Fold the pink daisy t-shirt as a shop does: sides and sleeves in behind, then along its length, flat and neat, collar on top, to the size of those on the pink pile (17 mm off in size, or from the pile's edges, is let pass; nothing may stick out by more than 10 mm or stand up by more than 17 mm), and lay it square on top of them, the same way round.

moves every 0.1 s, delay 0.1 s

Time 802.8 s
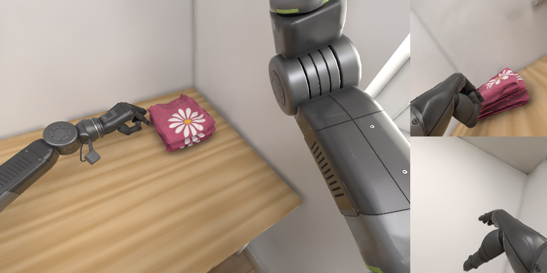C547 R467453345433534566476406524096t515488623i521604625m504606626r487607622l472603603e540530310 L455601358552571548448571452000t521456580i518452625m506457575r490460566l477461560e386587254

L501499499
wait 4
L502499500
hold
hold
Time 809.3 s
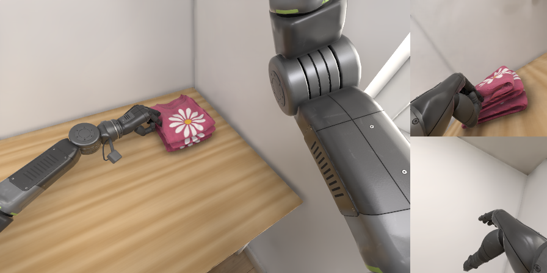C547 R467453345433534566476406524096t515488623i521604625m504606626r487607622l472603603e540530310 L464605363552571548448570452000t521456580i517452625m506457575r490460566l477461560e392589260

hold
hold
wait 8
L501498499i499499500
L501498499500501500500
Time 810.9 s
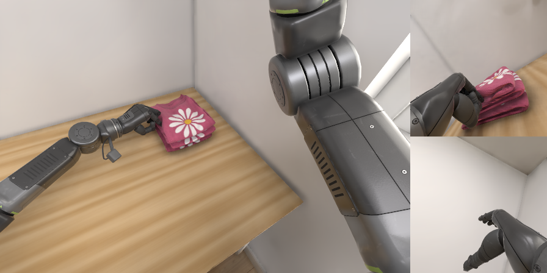C547 R467453345433534566476406524096t515488623i521604625m504606626r487607622l472603603e540530310 L464605363553571547448571452000t521456580i517452624m506457575r490460566l477461560e392589260

L499496498i500501500
L497497497
L495498496
L493498494
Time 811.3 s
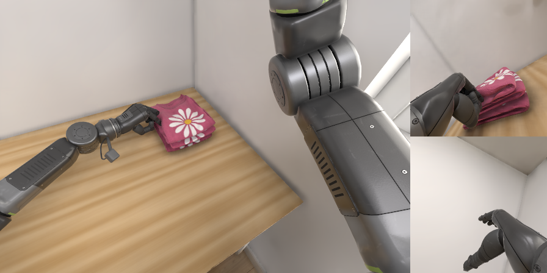C547 R467453345433534566476406524096t515488623i521604625m504606626r487607622l472603603e539530310 L463604362553570547448571452000t521456580i517452624m506457575r490460566l477461560e391589260

L493498494
L492497494
L492496494
L492496494
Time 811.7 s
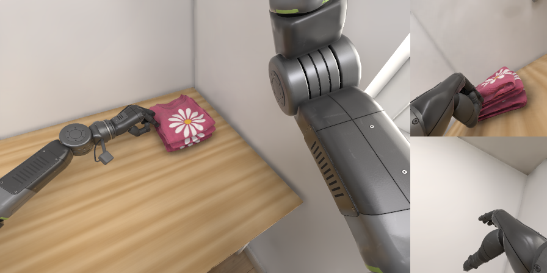C547 R467453345433534566476406524096t515488623i521604625m504606626r487607622l472603603e540530310 L460604360553570548448571452000t521456580i517452624m506457575r490460566l477461560e389589257

L492496494
L493496494
L492495494
L493496495
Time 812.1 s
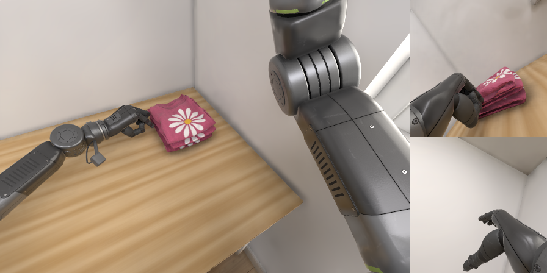C547 R467453345433534566476406524096t515488623i521604625m504606626r487607622l472603603e540530310 L457603358553570547448571452000t521456580i517452624m506457575r490460566l477461560e387589255

L494496496
hold
hold
L501499499
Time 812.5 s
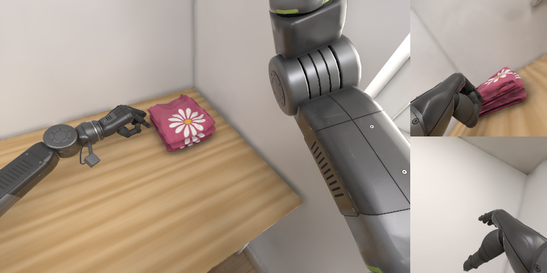C547 R467453345433534566476406524096t515488623i521604625m504606626r487607622l472603603e540530310 L454602357553570547448571452000t521456580i517452624m506457575r490460566l477461560e386588253

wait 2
L501494499500500501500
L501490500499499502500
L502486501498499503500e493480506
L503486502498498503500e493477508
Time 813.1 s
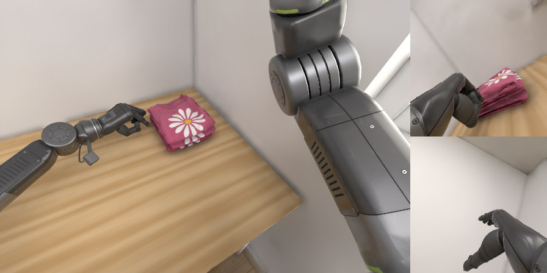C547 R467453345433534566476406524096t515488623i521604625m504606626r487607622l472603603e540530310 L454600357551572547447570451000t521456580i517452624m506457575r490460566l477461560e385586253

L504484503497498503500
L504484504497497503500
L505484504496497504500
L507486505496497505500
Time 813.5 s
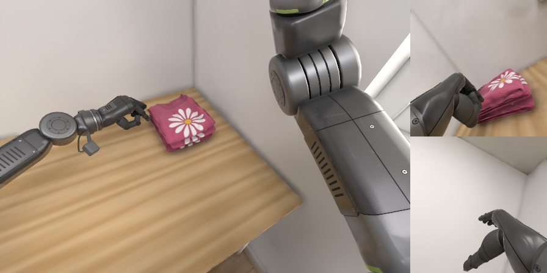C547 R467453345433534566476406524096t515488623i521604625m504606626r487607622l472603603e540530310 L455595359547575546446566447000t521456580i517452624m506457575r490460566l477461560e382577256

L509487506496496505500
L510489507495496505500
L513490508495495506500
L515490510494495507500e512455521
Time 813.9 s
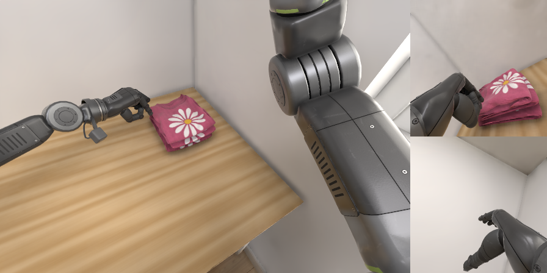C547 R467453345433534566476406524096t515488623i521604625m504606626r487607622l472603603e540530310 L458591361540581543445559440000t521456580i517452624m506457575r490460566l477461560e382564261

L519490512494495507500e518454524
L521491514493494507500e524460526
L524493515493494507500e527470525
L525493516493494507500e530479525
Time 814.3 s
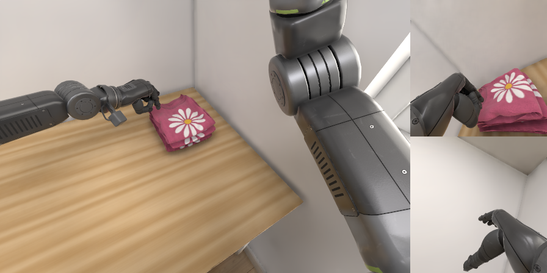C547 R467453345433534566476406524096t515488623i521604625m504606626r487607622l472603603e540530310 L464588366529588538444548432000t521456580i517452624m506457575r490460566l477461560e388548270

L526494516493494506500e531484523
L526495516493494506500e534485523
L525496515494494506500e534488521
L523497514495495506500
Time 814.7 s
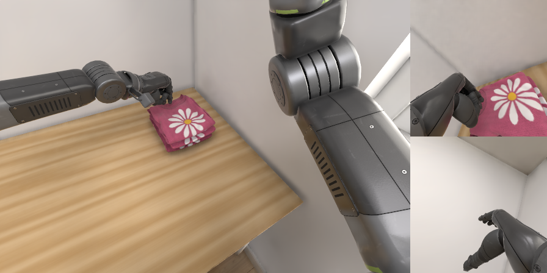C547 R467453345433534566476406524096t515488623i521604625m504606626r487607622l472603603e539530310 L473587373519593532446536424000t521456580i517452624m506457575r490460566l477461560e399540279

L521498512495495505500
L518497511496496504500
L512498506498497503500
hold
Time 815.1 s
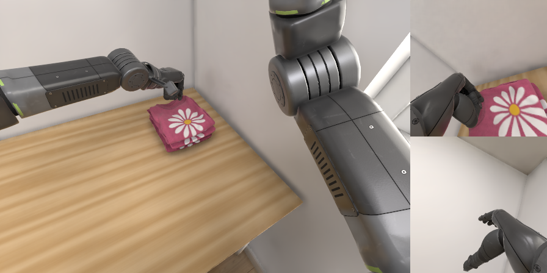C547 R467454345433534566476406524096t515488623i521604625m504606626r487607622l472603603e539530310 L480586378511596526449528419000t521456580i517452624m506457575r490460566l477461560e411538285

hold
hold
hold
hold
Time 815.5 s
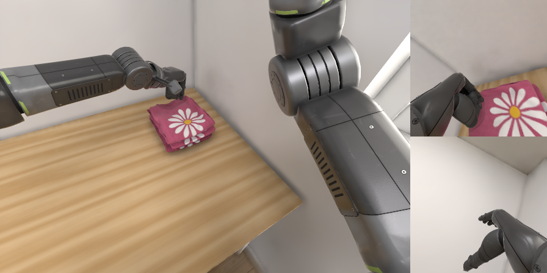C547 R467454345433534566476406524096t515488623i521604625m504606626r487607622l472603603e539530310 L481586378510596526449528418000t521456580i517452624m506457575r490460566l477461560e413537286

hold
L500499499
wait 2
L506500502499500501500
L513501505498500502500
L520501507497500502500
L521501509497500502500
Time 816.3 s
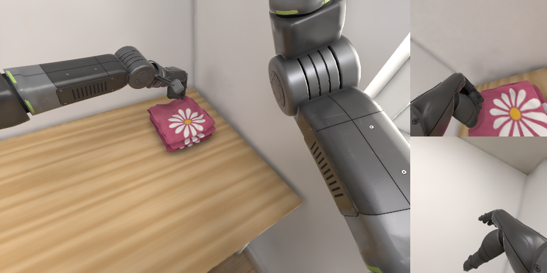C547 R467454345433534566476406524096t515488623i521604625m504606626r487607622l472603603e540530310 L483587379509596525449526418000t521456580i517452624m506457575r490460566l477461560e416538287

L522502510496500503500
L522504510496500503500
L522505509497500503500
L521505508497500503500
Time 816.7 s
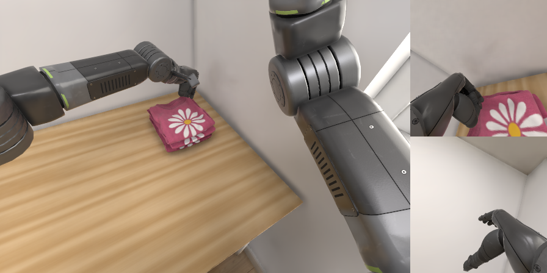C547 R467454345433534566476406524096t515488623i521604625m504606626r487607622l472603603e539530310 L491588383505598520448520417000t521456580i517452624m506457575r490460566l477461560e427540291

L519506507497500503500
L517507505497500503500
L513508503497499502500
L510510501497499502500
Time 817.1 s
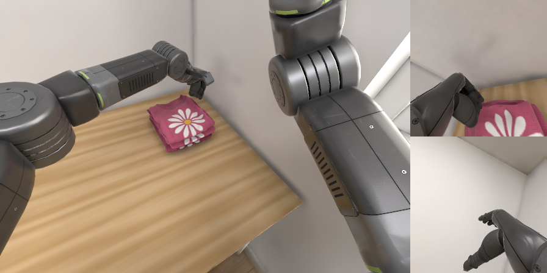C547 R467454345433534566476406524096t515488623i521604625m504606626r487607622l472603603e539530310 L498591386502599515447514416000t521456580i517452624m506457575r490460566l477461560e440543294

L507513500497500502500
L507515499497500502500
L505515498498500502500
L504514498
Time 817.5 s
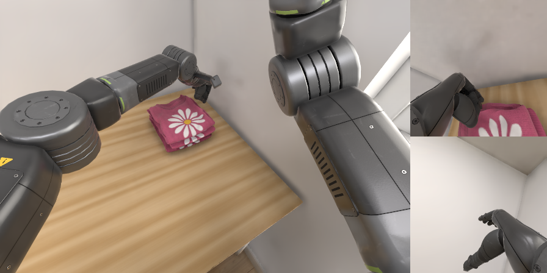C547 R467454345433534566476406524096t515488623i521604625m504606626r487607622l472603603e539530310 L501596386499599511448509415000t521456580i517452624m506457575r490460566l477461560e448547294

L501512498499500501500
L499511497
L498509496
L497506497
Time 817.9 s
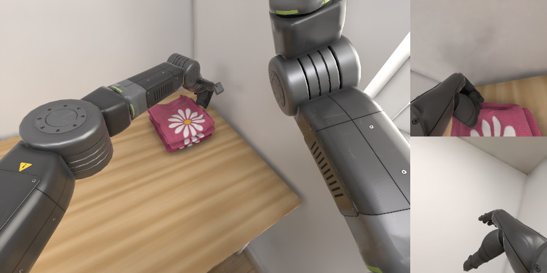C547 R467454345433534566476406524096t515488623i521604625m504606626r487607622l472603603e539530310 L502602386498600509447506415000t521456580i517452624m506457575r490460566l477461560e451550294

L498504497e496508499
L498502497e495508499
L497501497
L496499497
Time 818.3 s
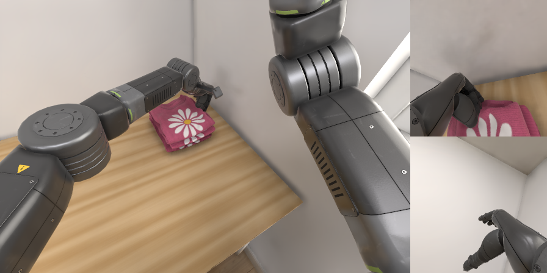C547 R467453345433534566476406524096t515488623i521604625m504606626r487607622l472603603e539530310 L502604385498600509447506415000t521456580i517452624m506457575r490460566l477461560e449552294

L497499496
L497499496
L497499497
L497498498
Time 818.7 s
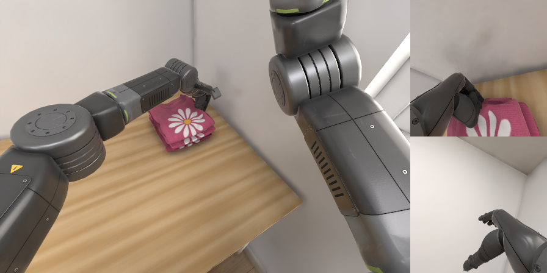C547 R467453345433534566476406524096t515488623i521604625m504606626r487607622l472603603e539530310 L501605384498600509447506415000t521456580i517452624m506457575r490460566l477461560e446552294

L498498498
hold
hold
hold
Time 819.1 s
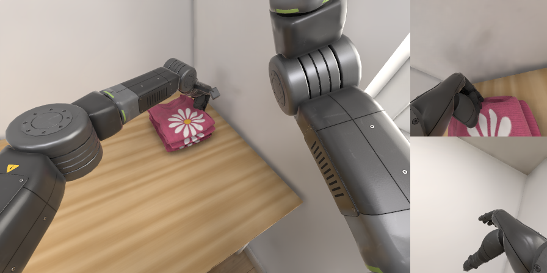C547 R467453345433534566476406524096t515488623i521604625m504606626r487607622l472603603e539530310 L500604384498600509448506415000t521456580i517452625m506457575r490460566l477461560e445552294

hold
hold
L499499498
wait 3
L499499498
L498499497
L497499496
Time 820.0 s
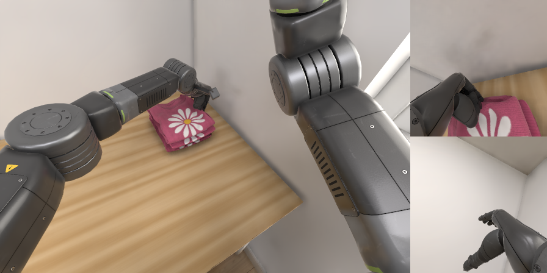C547 R467453345433534566476406524096t515488623i521604625m504606626r487607622l472603603e539530310 L500604384498600509447506415000t521456580i517452625m506457575r490460566l477461560e445552294

L497498496501500500500
L497499497
L497499497
L498499497
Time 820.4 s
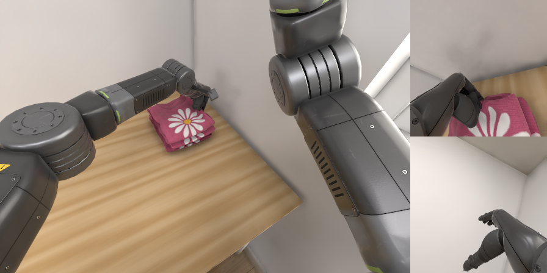C547 R467453345433534566476406524096t515488623i521604625m504606626r487607622l472603603e539530310 L499604383497599510447507415000t521456580i517452625m506457575r490460566l477461560e443551294

L498499497
hold
hold
hold
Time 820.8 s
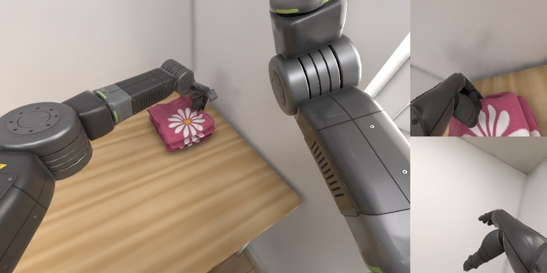C547 R467453345433534566476406524096t515488623i521604625m504606626r487607622l472603603e539530310 L498604383497599510447507415000t521456580i517452625m506457575r490460566l477461560e441551294

L499499498
L499499498500499499500
L498499497
L498499497
L497499497e497506500
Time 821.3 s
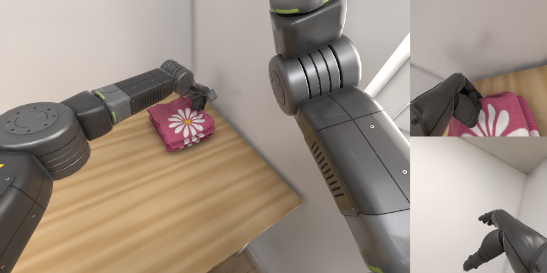C547 R467453345433534566476406524096t515488623i521604625m504606626r487607622l472603603e539530310 L498604383498600510448507415000t521456580i517452625m506457575r490460566l477461560e440551294

L497499497i500501499e497508499
L498500497
L498499497
Li500501500
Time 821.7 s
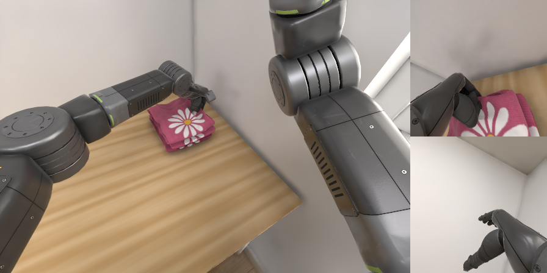C547 R467454345433534566476406524096t515488623i521604625m504606626r487607622l472603603e539530310 L497605382498600510448507415000t521456580i517453624m506457575r490460566l477461560e439553294

Li500502499
L500499499i501504498
Li501504498
Li501504499
Li501504499
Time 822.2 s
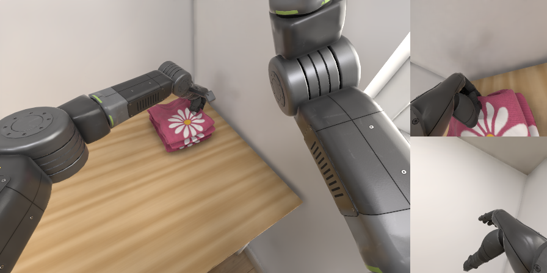C547 R467454345433534566476406524096t515488623i521604625m504606626r487607622l472603603e539530310 L497605382498600510448507415000t521456580i518456622m506457575r490460566l477461560e438553294

Li501504498
Li500504498
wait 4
Li500500499
Li499500500
Li500499500
Li500499501
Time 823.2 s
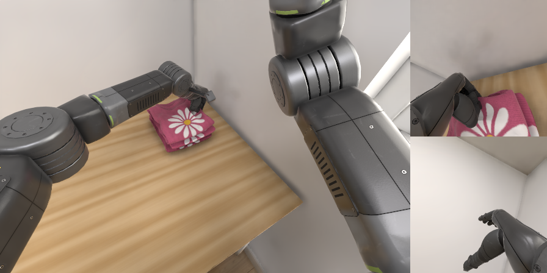C547 R467454345433534566476406524096t515488623i521604625m504606626r487607622l472603603e539530310 L497605382498600510448507415000t521456580i519461620m506457575r490460566l477461560e438553294

Li499495503
Li499493503
L500498499i499494502
L500497499
L500496499
L500496499
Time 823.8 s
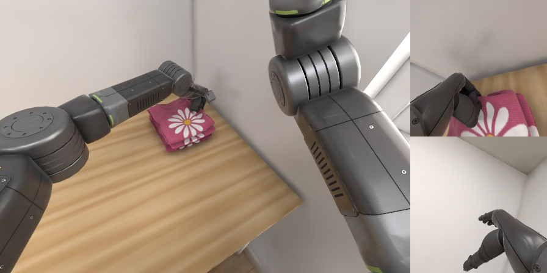C547 R467454345433534566476406524096t515488623i521604625m504606626r487607622l472603603e539530310 L497605382498600510448507415000t521456580i518452624m506457575r490460566l477461560e439553294

L501496500500501501500
L501496500
L502497501
L502497501
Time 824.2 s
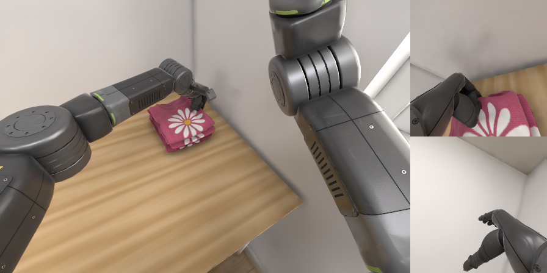C547 R467454345433534566476406524096t515488623i521604625m504606626r487607622l472603603e539530310 L497604383497600509447507415000t521456580i517452624m506457575r490460566l477461560e440553294

L505498502
L506498502
L507498503
L507497504
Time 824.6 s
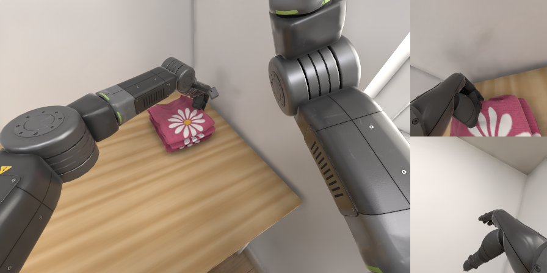C547 R467454345433534566476406524096t515488623i521604625m504606626r487607622l472603603e539530310 L499603384497600509447507415000t521456580i517452624m506457575r490460566l477461560e443553294

L508497504
L507496504
L506494503
L504491503
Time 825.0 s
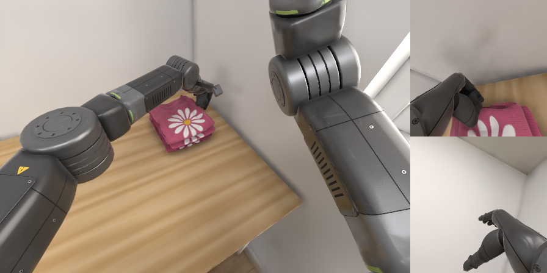C547 R467454345433534566476406524096t515488623i521604625m504606626r487607622l472603603e539530310 L502602386498600509447507415000t521456580i517452624m506457575r490460566l477461560e449553294

L503488503
L502487502
L502486501
L499486501501499499500
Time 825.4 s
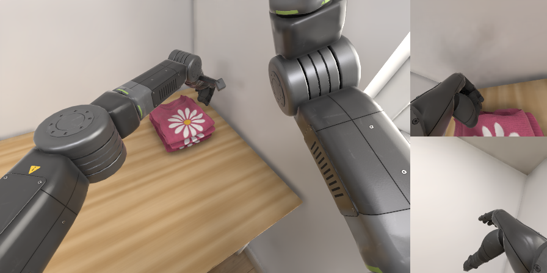C547 R467454345433534566476406524096t515488623i521604625m504606626r487607622l472603603e539530310 L503599388497600509447507415000t521456580i517452624m506457575r490460566l477461560e455552293

L497486501501498499500
L494487501502496498500
L492488501502495497500
L490488501502494497500
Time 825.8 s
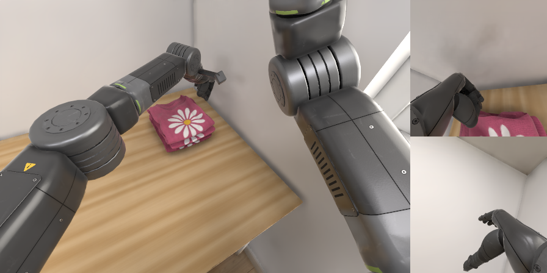C547 R467454345433534566476406524096t515488623i521604625m504606626r487607622l472603603e539530310 L503594389499599511450509414000t521456580i517452624m506457575r490460566l477461560e455549293

L490488501502494497500
L490488500502493496500
L490490500502493496500
L489491500502493496500
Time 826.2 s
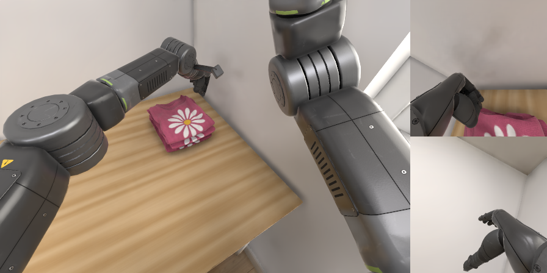C547 R467454345433534566476406524096t515488623i521604625m504606626r487607622l472603603e539530310 L499590390503599513459513410000t521456580i517452624m506457575r490460566l477461560e448548294

L490491499502494497500
L492492499502495497500e488494500
hold
hold
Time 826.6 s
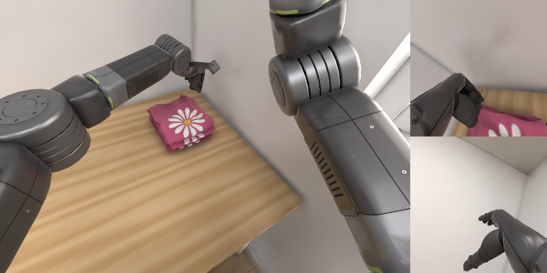C547 R467453345433534566476406524096t515488623i521604625m504606626r487607622l472603603e539530310 L496587390506598516466517407000t521456580i517452624m506457575r490460566l477461560e442546294

L499498498
L499498498
hold
hold
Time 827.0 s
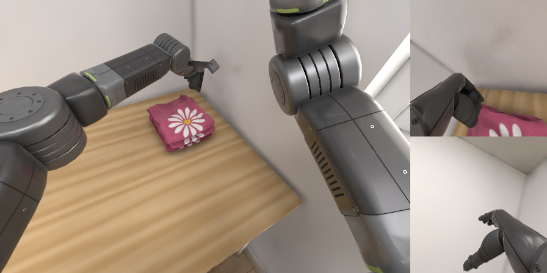C547 R467453345433534566476406524096t515488623i521604625m504606626r487607622l472603603e539530310 L495587390506598516467517407000t521456580i517452624m506457575r490460566l477461560e441545294

L500500495501500500500
L500501491502501501500
L499502487504502502500
L498502485504502503500
L498504484504502503500
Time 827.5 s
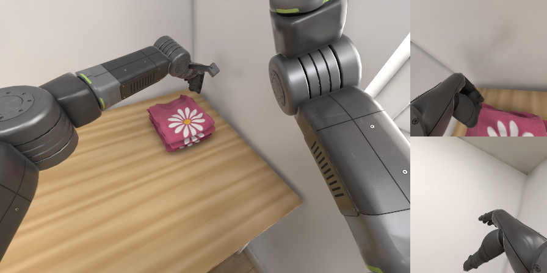C547 R467453345433534566476406524096t515488623i521604625m504606626r487607622l472603603e539530310 L495587388505598519465519408000t521456580i517452624m506457575r490460566l477461560e437544293

L499505483504503503500
L499507484504503502500
L499506485503502502500
L499507488502501501500e491500498
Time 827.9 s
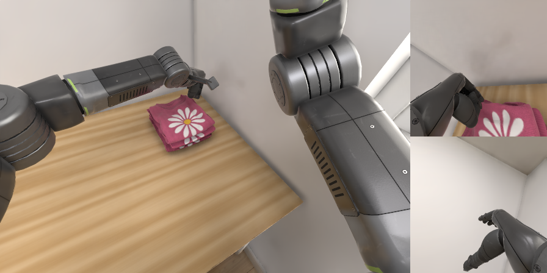C547 R467453345433534566476406524096t515488623i521604625m504606626r487607622l472603603e539530310 L495589382502597524461523411000t521456580i517452624m506457575r490460566l477461560e429543292

L500508491501501501500e496499499
L501509494
L500510495
L500511496
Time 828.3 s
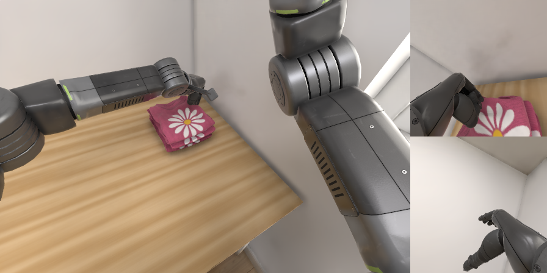C547 R467453345433534566476406524096t515488623i521604625m504606626r487607622l472603603e539530310 L495593379501596526460524412000t521456580i517452624m506457575r490460566l477461560e427543292

L500511497
L501510499
L501509499
L501508500
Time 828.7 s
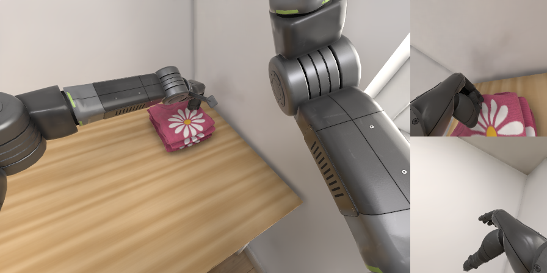C547 R467453345433534566476406524096t515488623i521604625m504606626r487607622l472603603e539530310 L495598379501597526460524412000t521456580i517452624m506457575r490460566l477461560e426546292

L501508500
L502506500
L502505500
L502503500
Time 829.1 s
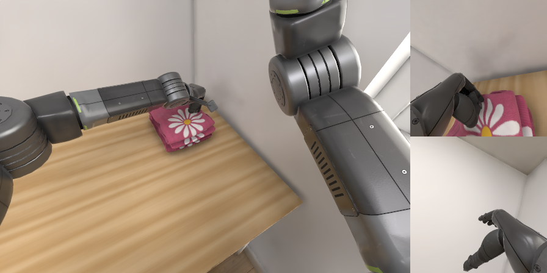C547 R467453345433534566476406524096t515488623i521604625m504606626r487607622l472603603e539530310 L495601379501597526460524412000t521456580i517452624m506457575r490460566l477461560e427548292

L502502500i500501500
L502501500
L502501500i500500501
Li499500500
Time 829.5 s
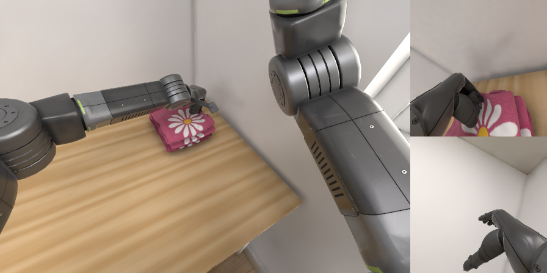C547 R467453345433534566476406524096t515488623i521604625m504606626r487607622l472603603e539530310 L496602379501597526460524412000t521456580i517452624m506457575r490460566l477461560e428549292

L502499499i500499500
L501499499
L501499499
hold
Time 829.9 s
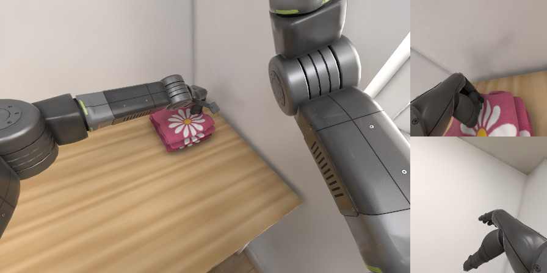C547 R467453345433534566476406524096t515488623i521604625m504606626r487607622l472603603e539530310 L497603380501597526460524412000t521456580i518454624m506457575r490460566l477461560e429549292

hold
L500499499i499497501
L501500500
L502500500i499496501
L502500500
L502500500i499496501
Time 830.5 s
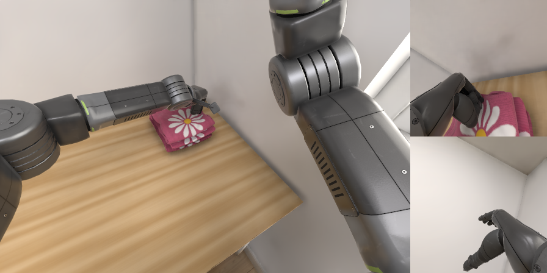C547 R467453345433534566476406524096t515488623i521604625m504606626r487607622l472603603e539530310 L497603380501597526460524412000t521456580i517453624m506457575r490460566l477461560e430550293

hold
L501500500
Li499495502
hold
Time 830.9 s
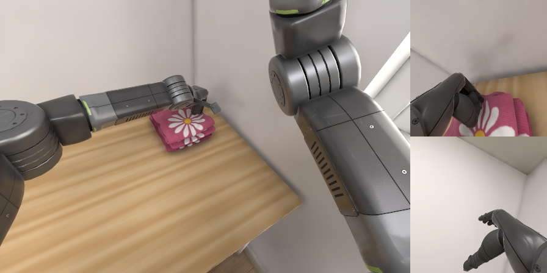C547 R467453345433534566476406524096t515488623i521604625m504606626r487607622l472603603e539530310 L498603380501597526460524412000t521456580i517453624m506457575r490460566l477461560e430550293

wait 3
Li499500500
Li500501500
hold
Li500501500
Li500501500
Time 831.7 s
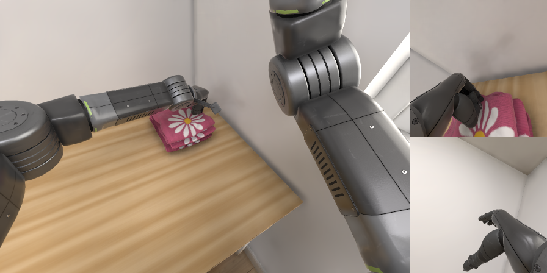C547 R467453345433534566476406524096t515488623i521604625m504606626r487607622l472603603e539530310 L498603380501597526460524412000t521456580i517451625m506457575r490460566l477461560e430550293

L500498499501501501500
L500495499i500501500
L499493498
L499491499
L499490499
